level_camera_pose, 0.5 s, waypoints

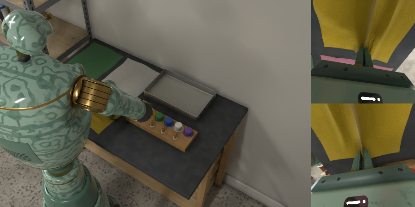R -231 1391 1147, 1 100 0, 56 0 83, 9. L -397 1391 1263, 1 100 -1, -56 0 -83, 2. Base. Camera 1413, 0 75 66, 100 0 0
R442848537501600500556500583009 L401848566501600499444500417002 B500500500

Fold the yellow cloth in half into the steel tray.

R442843537501600500556500583005 L401843566501600499443500418001 B499500500
